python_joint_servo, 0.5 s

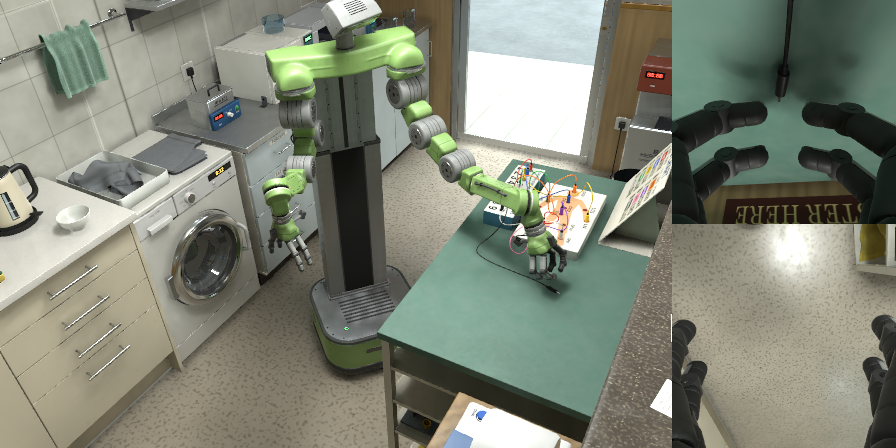R joints 26 -37 96 55 114 156 59, 397 -342 905, -2 3 -100, 87 48 0, 126, tips 18 -74 147, 18 74 147, -18 74 147, -18 -74 147. L joints 15 45 12 42 17 -85 -51, 750 407 860, 40 23 -88, -48 88 1, 22, tips 19 19 131, 18 -19 131, -18 -19 131, -18 19 130. Torso joints 669. Base. Camera 1962 -518 2111, -80 17 -57, 27 96 -9
right.servo_j([0.448, -0.652, 1.678, 0.967, 1.994, 2.726, 1.027])
right.gripper.move(0.126)
right.move_thumb(0.018, -0.074, 0.147)
right.move_index(0.018, 0.074, 0.147)
right.move_middle(-0.018, 0.074, 0.147)
right.move_ring(-0.018, -0.074, 0.147)
left.servo_j([0.260, 0.779, 0.208, 0.737, 0.303, -1.487, -0.891])
left.gripper.move(0.022)
left.move_thumb(0.019, 0.019, 0.131)
left.move_index(0.018, -0.019, 0.131)
left.move_middle(-0.018, -0.019, 0.131)
left.move_ring(-0.018, 0.019, 0.130)
torso.move(0.669)
base.move(0.000, 0.000, 0.000)

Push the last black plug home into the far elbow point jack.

right.servo_j([0.448, -0.653, 1.679, 0.967, 1.994, 2.726, 1.026])
left.servo_j([0.263, 0.690, 0.174, 0.817, 0.211, -1.249, -0.999])
left.move_ring(-0.018, 0.019, 0.131)
